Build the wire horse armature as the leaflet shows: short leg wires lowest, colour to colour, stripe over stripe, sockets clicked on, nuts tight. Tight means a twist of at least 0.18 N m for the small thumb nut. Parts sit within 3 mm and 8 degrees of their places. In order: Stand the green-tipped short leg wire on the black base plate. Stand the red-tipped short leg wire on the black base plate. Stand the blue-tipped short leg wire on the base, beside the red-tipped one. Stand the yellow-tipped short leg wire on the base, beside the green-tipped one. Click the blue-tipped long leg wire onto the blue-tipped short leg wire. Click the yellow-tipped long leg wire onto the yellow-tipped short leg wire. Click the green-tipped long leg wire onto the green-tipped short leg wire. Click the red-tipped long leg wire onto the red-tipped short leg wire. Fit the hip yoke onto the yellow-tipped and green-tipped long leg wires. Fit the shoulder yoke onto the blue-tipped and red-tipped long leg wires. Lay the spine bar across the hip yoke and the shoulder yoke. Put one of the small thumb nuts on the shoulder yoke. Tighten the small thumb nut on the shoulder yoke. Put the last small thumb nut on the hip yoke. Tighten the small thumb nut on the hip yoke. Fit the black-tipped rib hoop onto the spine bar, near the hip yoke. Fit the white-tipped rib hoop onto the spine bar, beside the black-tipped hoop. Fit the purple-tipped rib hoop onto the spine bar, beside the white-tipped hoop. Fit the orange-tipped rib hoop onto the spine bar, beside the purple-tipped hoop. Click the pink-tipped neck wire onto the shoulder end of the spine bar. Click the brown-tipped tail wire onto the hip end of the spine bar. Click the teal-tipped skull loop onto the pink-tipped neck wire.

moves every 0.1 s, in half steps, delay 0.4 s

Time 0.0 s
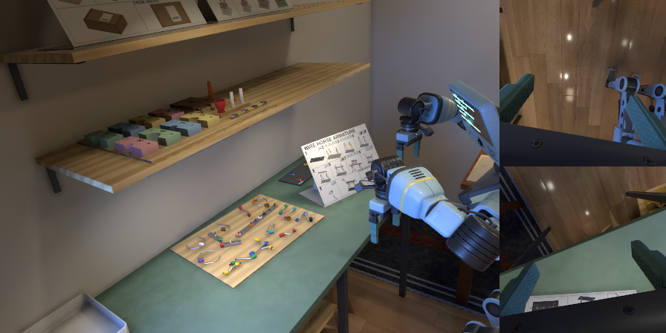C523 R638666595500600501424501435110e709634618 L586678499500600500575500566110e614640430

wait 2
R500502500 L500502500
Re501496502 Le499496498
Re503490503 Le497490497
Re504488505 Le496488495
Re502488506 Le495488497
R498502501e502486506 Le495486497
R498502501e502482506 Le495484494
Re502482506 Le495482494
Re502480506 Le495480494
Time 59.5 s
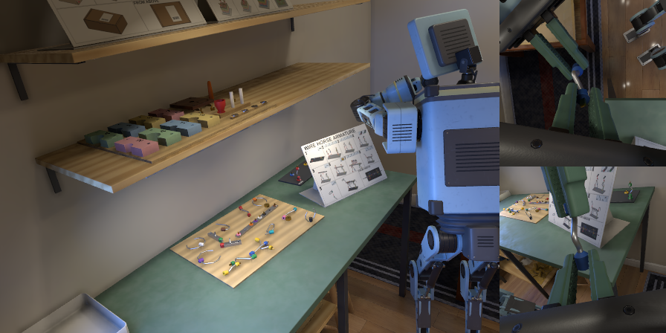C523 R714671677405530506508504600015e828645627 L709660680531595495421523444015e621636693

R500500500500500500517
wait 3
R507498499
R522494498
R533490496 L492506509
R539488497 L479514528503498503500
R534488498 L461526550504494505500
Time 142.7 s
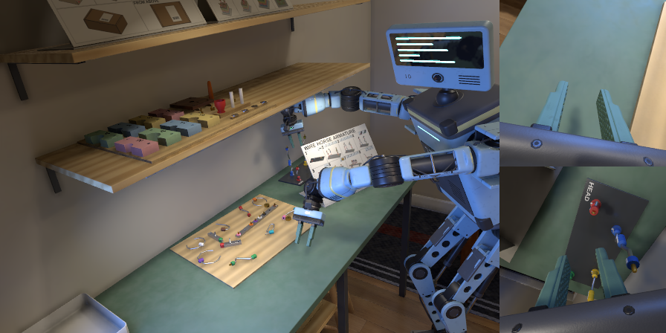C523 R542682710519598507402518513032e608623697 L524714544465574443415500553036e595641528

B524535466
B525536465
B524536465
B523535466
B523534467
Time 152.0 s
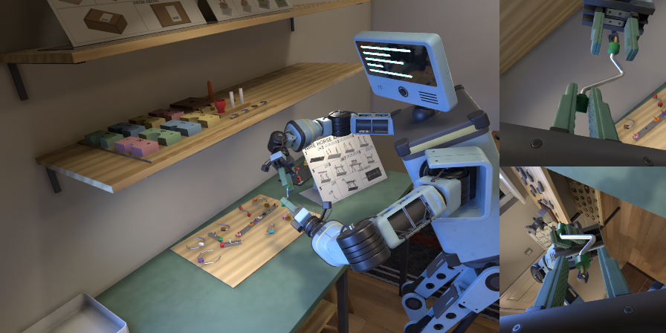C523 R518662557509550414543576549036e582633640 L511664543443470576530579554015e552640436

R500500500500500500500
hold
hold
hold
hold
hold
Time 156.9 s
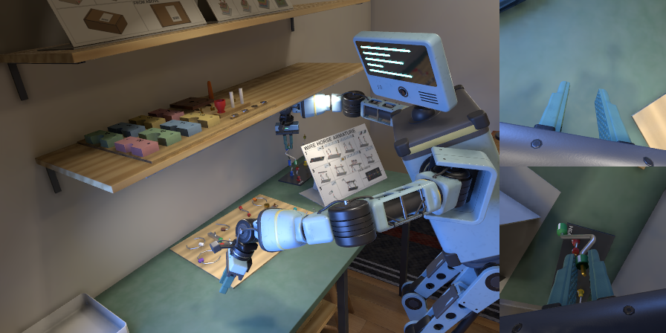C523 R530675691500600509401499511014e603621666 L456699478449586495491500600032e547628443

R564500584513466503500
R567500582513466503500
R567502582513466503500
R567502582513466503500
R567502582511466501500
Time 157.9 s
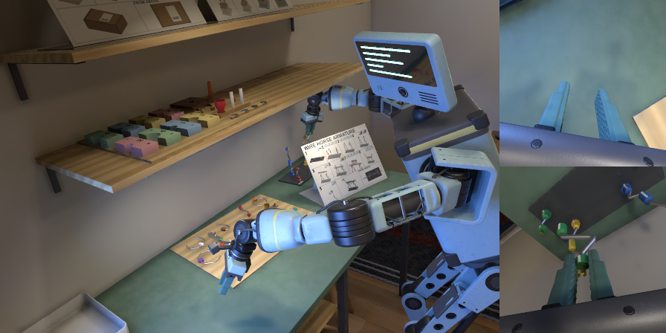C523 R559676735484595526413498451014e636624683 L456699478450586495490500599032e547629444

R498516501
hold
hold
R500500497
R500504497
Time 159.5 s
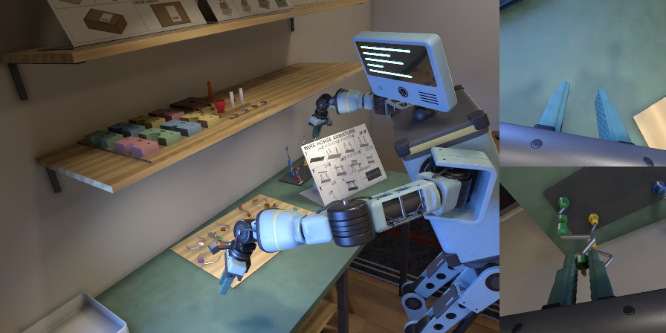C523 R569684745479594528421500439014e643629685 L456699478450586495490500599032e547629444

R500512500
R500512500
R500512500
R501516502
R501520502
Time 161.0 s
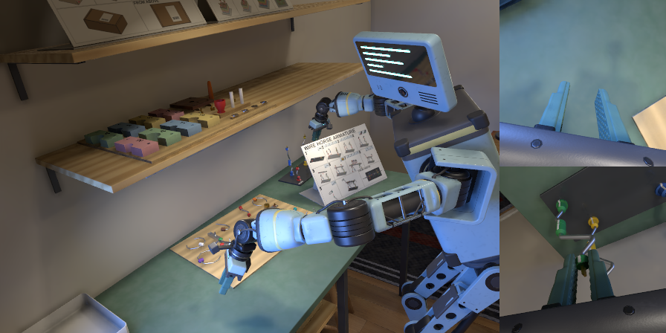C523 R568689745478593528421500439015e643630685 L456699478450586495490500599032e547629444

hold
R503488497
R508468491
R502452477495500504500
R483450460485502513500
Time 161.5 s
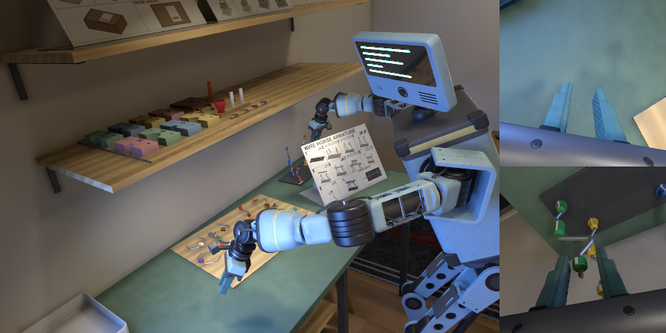C523 R568689745479594528421500439031e643630685 L456699478450586495490500599026e547629444

R464460450477502519500
R452474449471502521500
R448484450469502523500
R448488450469504523500
R448486450469504523500
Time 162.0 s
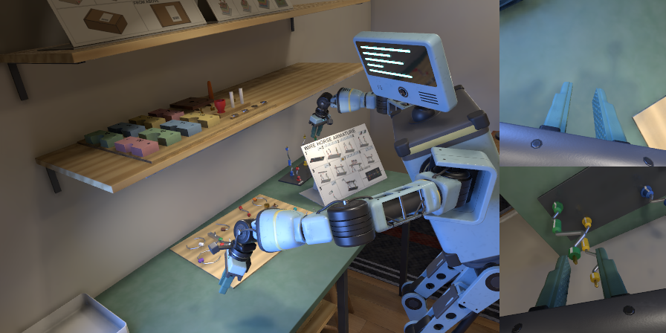C523 R567681740475594524421494440031e647628685 L456699478450586495490500599026e547629444

R450486448471502521500
R451484444471502521500
R454486442470500520500
R457484435467498520500
R461484428466498518500e496504501
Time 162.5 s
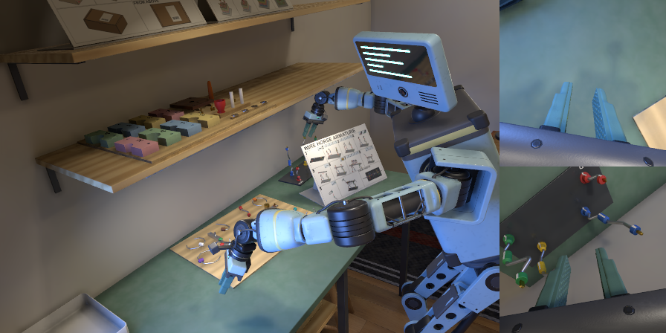C523 R554676726456590499423462448031e643629685 L456699478450586495490500599026e547629444

R468484423466496515500
R474482418466494512500
R478480414464492509500
R484470412464492506500
R489460411464492504500
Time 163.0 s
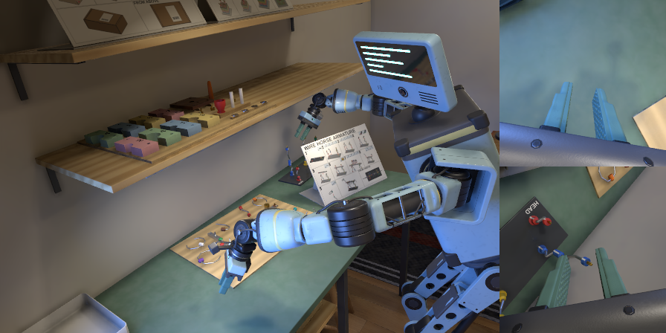C523 R542672709442577475432436463031e642631685 L456699478450586495490500599026e547629444

R494448411464492501500 L500500500
R500444409465492495500
R509452404469492487500e506488501
R519468397475492482500e510486502
R529490396484490477500
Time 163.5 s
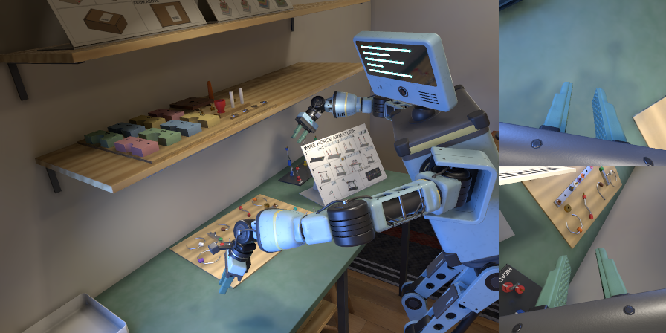C523 R537666689439562451439424481031e643633685 L456699478450586495490500599026e547629444

R534512397490490472500
R537522400496490470500
R541532402499490467500
R542536403500490466500
R539534409502490467500e482492497
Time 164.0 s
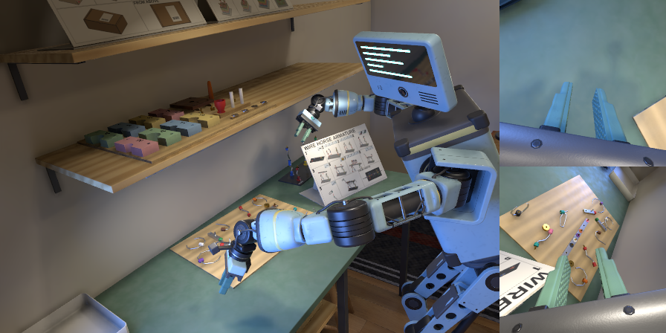C523 R540655663448552432431427497031e645631685 L456699478450586495490500599026e547629444

R533528424501492473500e482490497
R524520441502494480500
R518516459501494486500
R512508474500496490500
R505504488
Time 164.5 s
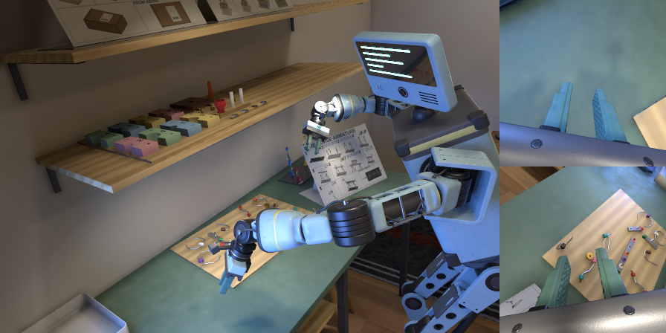C523 R552662634473563427412453491031e643630685 L456699478450586495490500599026e547629444

hold
hold
hold
B500500498
B500500491
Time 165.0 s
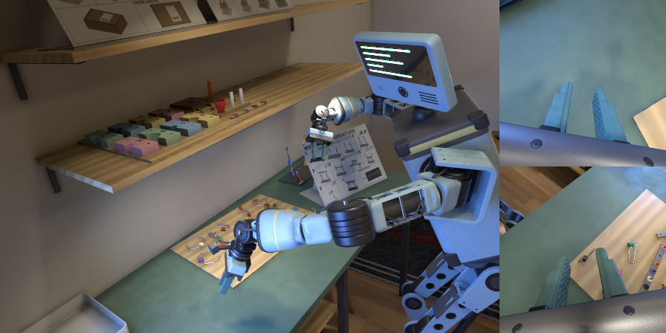C523 R556666624484566427408464488031e640629684 L456699478450586495490500599026e547629444

B500500479
B500500467
B500500456
B500500447
B500500439
B501500432
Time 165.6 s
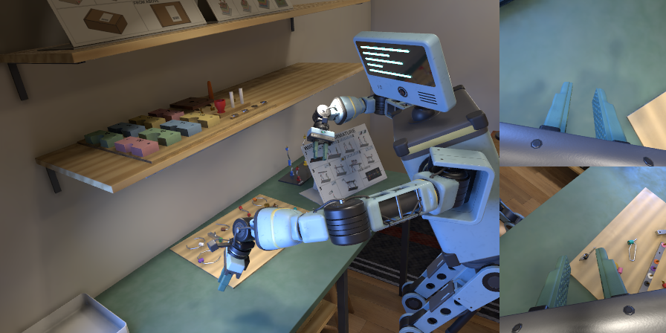C523 R558666626482566427407464490031e644629685 L454699483450586496492500600026e544629447

B501500426
B500500422
B500499420
B500499421
B500500423
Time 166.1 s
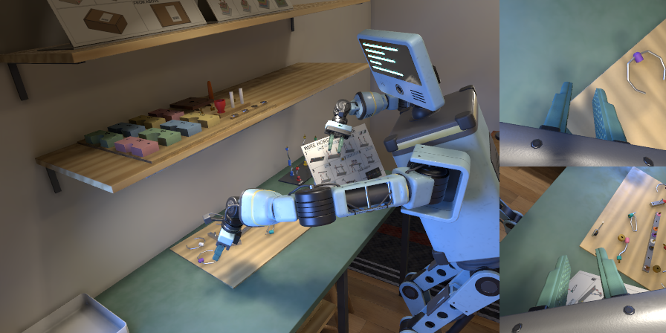C523 R576666642469566431407464507031e674629683 L448699520450586505510500599026e528629471

R500502500 B500500428
B501500433
B501500440
B500500448
B500500459
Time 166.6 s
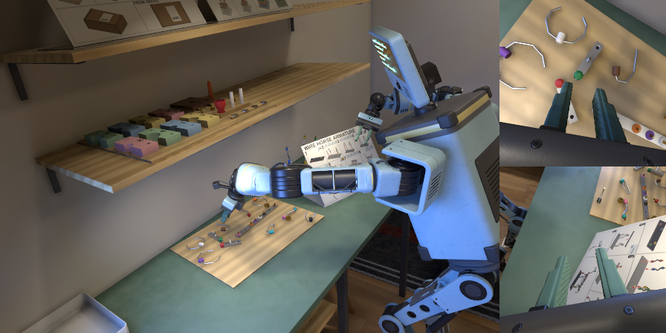C523 R612666661449566445414464536031e715629671 L452699586454587520541500591026e514629510

B500500469
B500500480
hold
hold
hold
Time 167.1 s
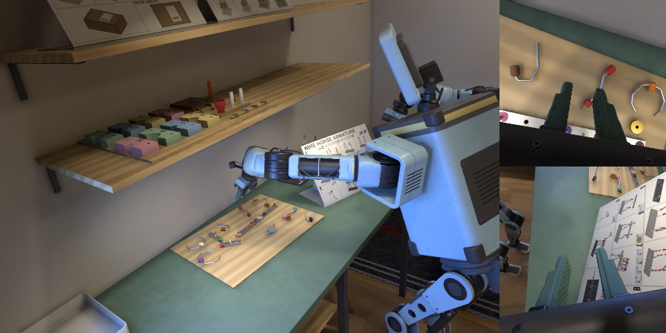C523 R639666667438566457424464553031e742629655 L466699627460587530559500580026e511629540

hold
hold
R481498487504508499504 L502522499
R457496470507518496500 L500544497
R436494454511526494500 L501556494
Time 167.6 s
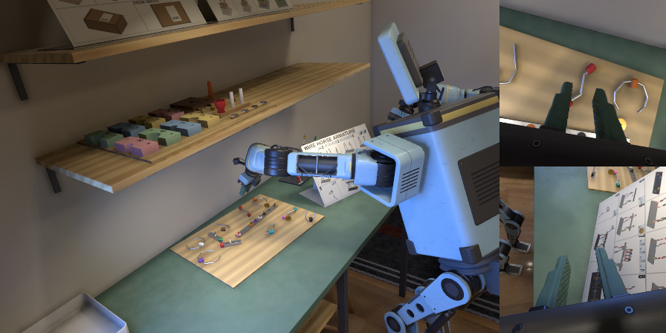C523 R643666667437566459425464556031e746629651 L469699633461586531562500578026e511629545

R421492446513532494500 L501556494
R420490444515532496500e463454518 L500544497
R427488449513530497500e451444519 L502530499
R432488452512530495500e438440520 L502518499
R434492451512530495500 L500508500
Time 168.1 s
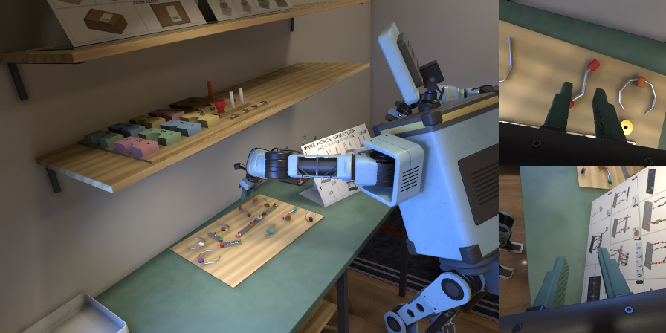C523 R635665661435569470431463562035e744628652 L470707632461587531562500578026e511632546

R434492451513530494500e407462525
R428490448513532494500e385478527
R423488444515536496500e362474521
R419486442515536496500e341458502
R420484441515534496500
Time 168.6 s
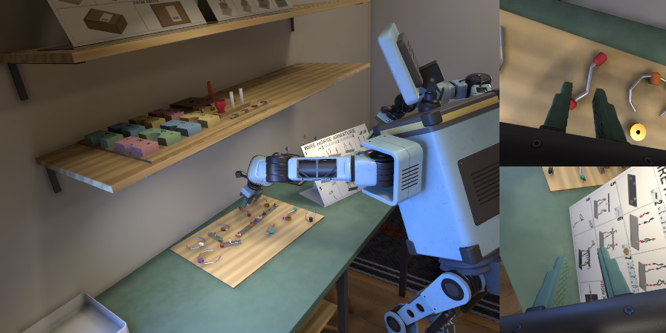C523 R616663647433574497449456574035e729614657 L470714632461586531562500578026e511636547

R432488449513530497500
R446490459512526498500
R463494471509518498500
R475494479506512498500
R488496492
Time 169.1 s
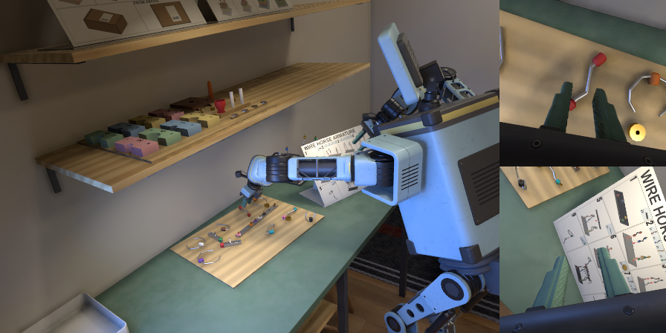C523 R597660633439576524468449580035e692604660 L470714632461586531562500578026e511636547

R496500498500502500500
hold
hold
L499516511499498498500
L498530523
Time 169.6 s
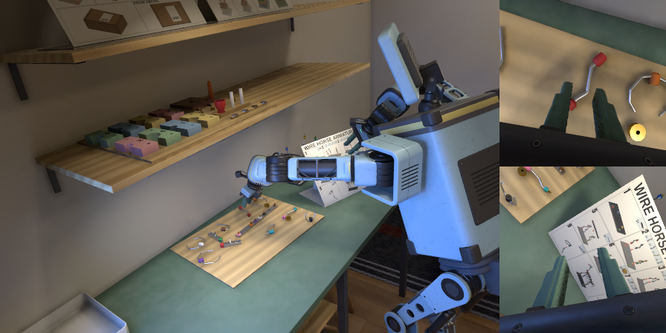C523 R586658624447574541481443580035e672600653 L470714632461586531562500578026e511636547

L494542528
L488544523
L487538516
L489524509
L495512504e507504512
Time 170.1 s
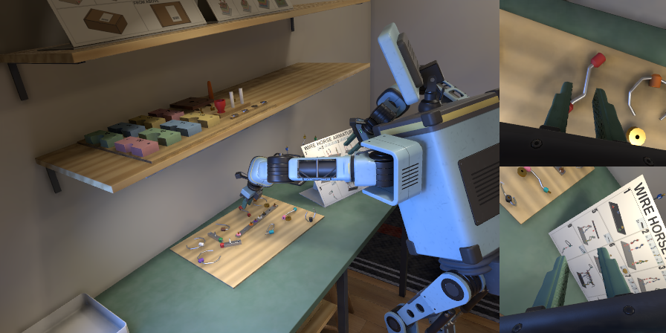C523 R586658624447574541482443580035e672600653 L470716634461587530562500579026e513639551

hold
hold
hold
L499500498500500500474
hold
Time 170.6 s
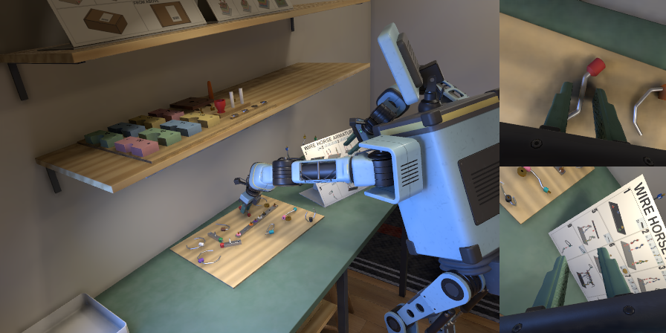C523 R586658625447574541481443580035e672600653 L467725638461587530562500579026e517645558

hold
hold
hold
hold
L498476501
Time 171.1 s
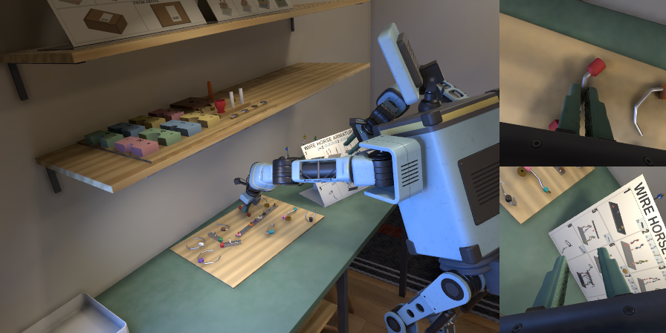C523 R586658625447574540481443580035e672600653 L467725638461587530562500579006e517645558

L504452502502498499500
L530440499500492490500
R502500499 L560446494495484481500
L580456496492480475500
L587468496493478472500e499468498
L589476494494478471500e499476498
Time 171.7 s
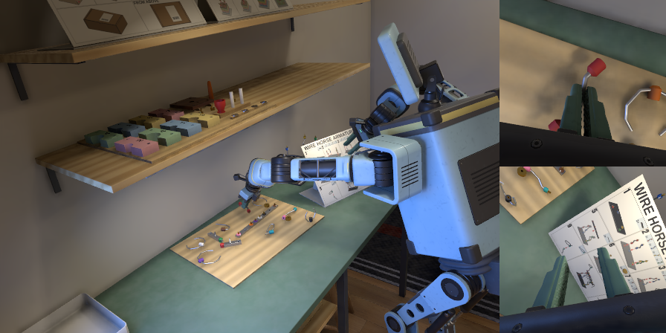C523 R586658625447574540481443580035e672600653 L468719638461587530561499580005e516642556

L587476496494478471500e500482500
L589476494493478472500e502480506
L591474497493476472500
L591474497494476471500
L590474496494478471500
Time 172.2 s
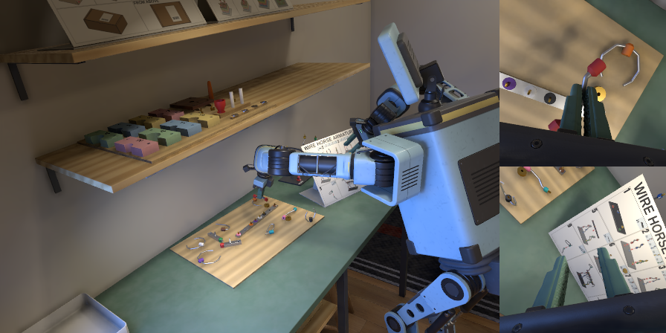C523 R586658624447574540482443580035e672600653 L489709637478595521543491590005e514633554

L587474496494478471500
L587472496493478472500
L588472497493478472500e503490503
L587472498496478473500e501490502
L587472498496478473500e501494502
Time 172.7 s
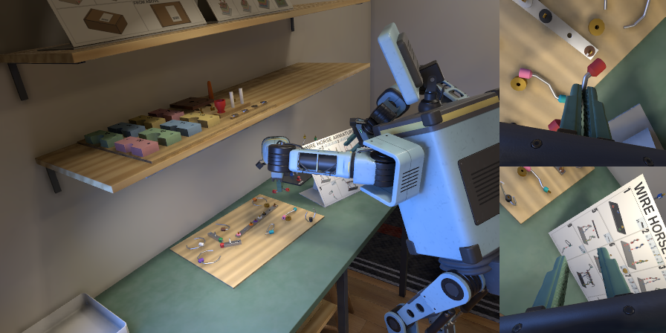C523 R586658625447574540482443580035e672600653 L511703636497599514523487597005e514629554

L587472498494478471500e501498502
L588474497493478472500
R498502501 L588472497493478472500
R492510506 L587470498496478473500
R486520511 L582470499496478473500
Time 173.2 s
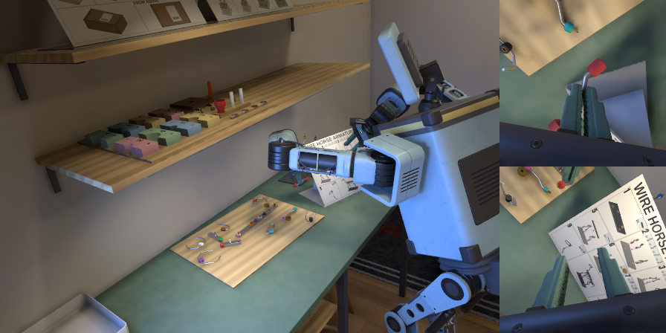C523 R586658624447574541482443580035e672600653 L537694636522597511497489599005e515627555

R481526515 L572474500495482475500e500500500
R480528517 L560480500496486480500e501496502
R483524514 L544486500497488487500
R488516507 L531488500498492491500
R494510502 L516494500499496493500
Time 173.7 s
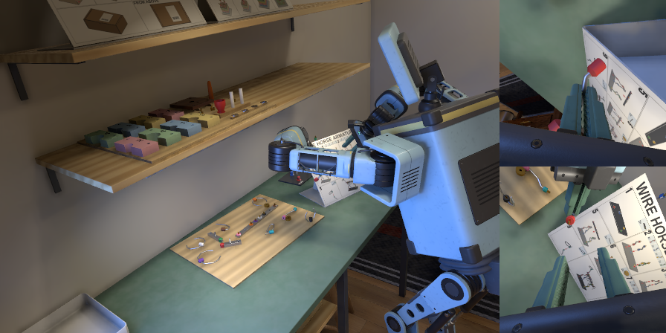C523 R584661626447574540482443580035e671601653 L560687636543589513475498597005e515628555

R498502501
hold
L500500500
R500500500 B500500501
B500500506
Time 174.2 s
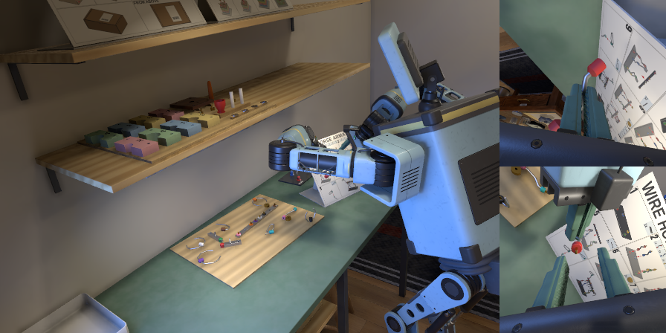C523 R581665628447574540481443580035e668605654 L569684636551585515467503594005e515627556

B500500516
B500501528
B500501539
B500501550
B500501559
B500501566
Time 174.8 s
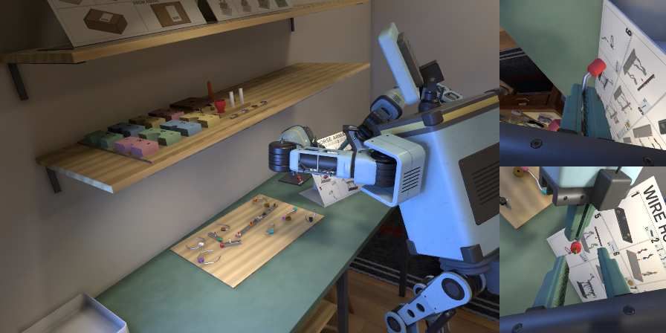C523 R579665627446574539480443580035e666605654 L567684634550585516465503594005e515627553

B499501571
B499501575
B500501578
B500501579
B500502578
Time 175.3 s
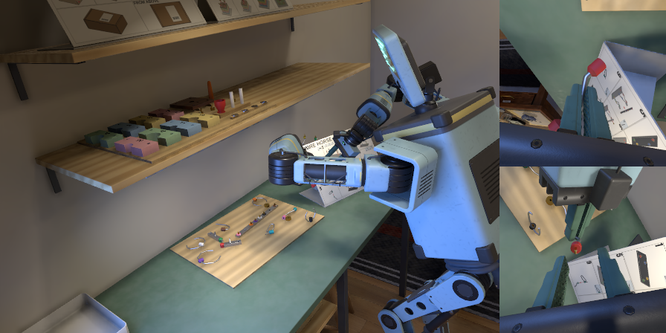C523 R565665613440574530467443575035e643605654 L551684618547585524450503587005e514627526

B500502574
B500501569
B499501563
B500501556
B500501546
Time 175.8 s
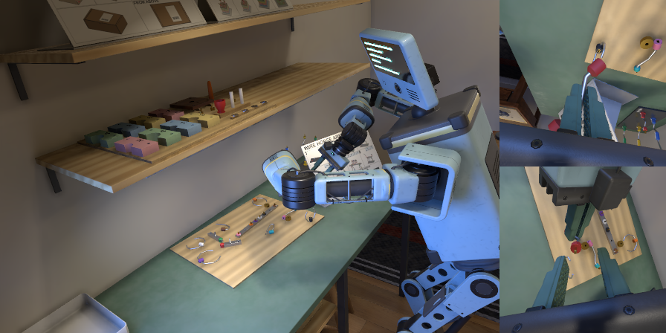C523 R545665582434574510445443561035e610605646 L531684583537585538426503567005e523628486

B500500535
B500500524
B500500512
hold
hold
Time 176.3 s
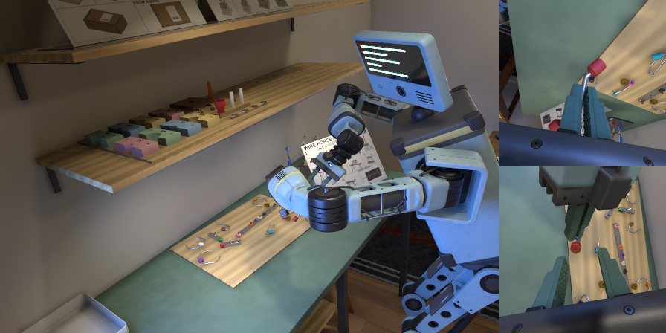C523 R538665557433574495433443547035e587605634 L524684554528585545413503549005e537628459

R495516497501500502500 B500500500
R488534492
R480542491501502502500
R474540493
R476532496
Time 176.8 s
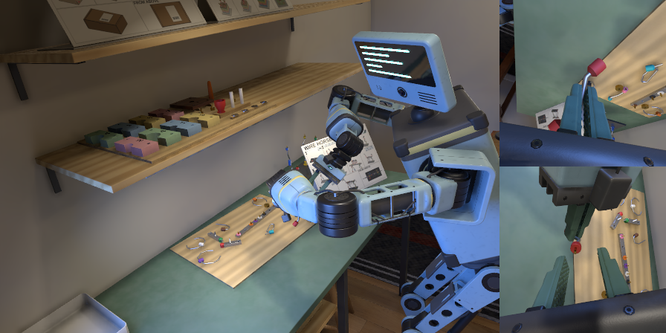C523 R537665552433574492431443544035e583605631 L523684549526585546411503545005e541628454

R483520498
R492510499
hold
R500500500
hold
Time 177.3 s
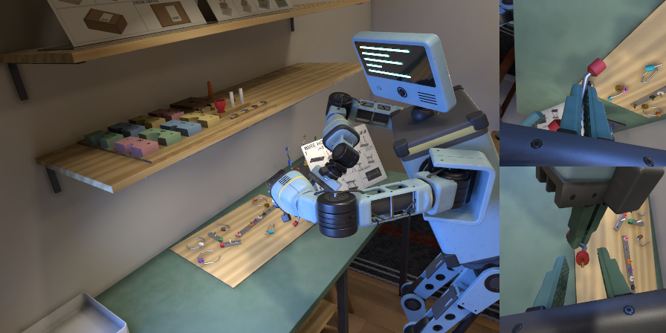C523 R532675550433574493432442544035e579612628 L523684548526585546411503545005e541628454

R500498500500500500464
hold
R500500500
hold
hold
hold
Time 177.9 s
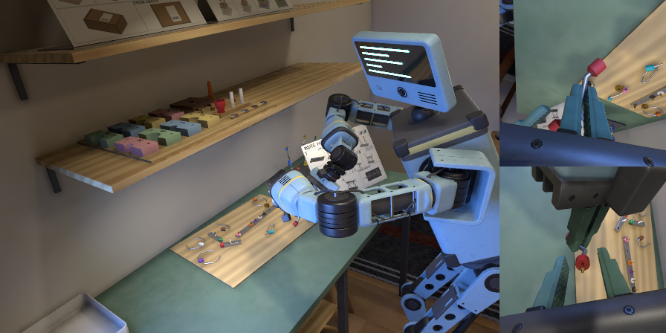C523 R531676550433574493432442544030e579613627 L523684548526585546411503545005e541627454

L500500500500500500517
hold
hold
hold
L499492496
L494480489
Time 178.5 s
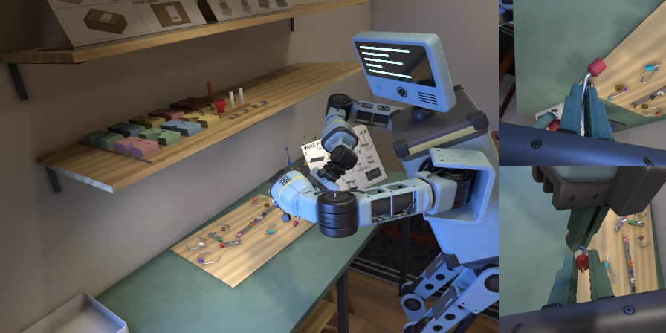C523 R531676550433574493432442544014e579613627 L523684548526585546411503545013e541628454

R500502513499504498500 L490470485
R499508537497510497500 L490466482
R498516567493518495500e517504546 L492470484
R495522595491524492500e527508564 L493478488
R494524609490528490500e534514576 L494486492
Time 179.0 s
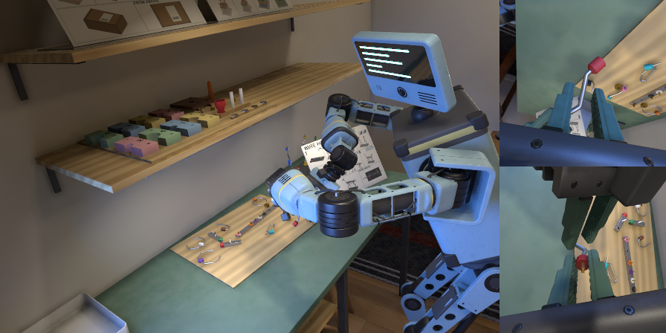C523 R531676550433574493432442544014e579613627 L523682547526585546411503545022e541627453

R496526612490530490500e537520573
R495522610490532490500e539516566
R494520609490532488500e542512564
R489512610489530486500e544508557 L500500500
R484502609489530483500
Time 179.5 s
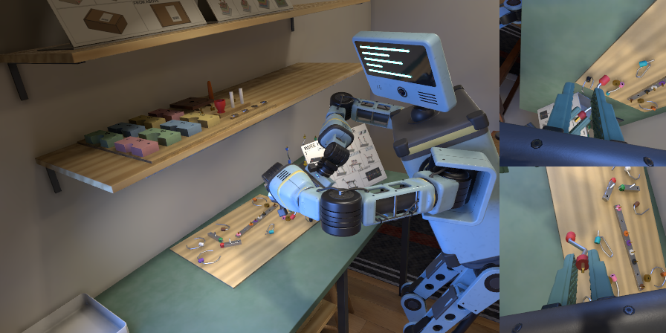C523 R530680569436577500438449559014e584615641 L521676544526585546411503545022e543624450

R480494605488528482500
R477488602487528477500
R475482601487526477500
R476482600485526479500
R481488603482526481500
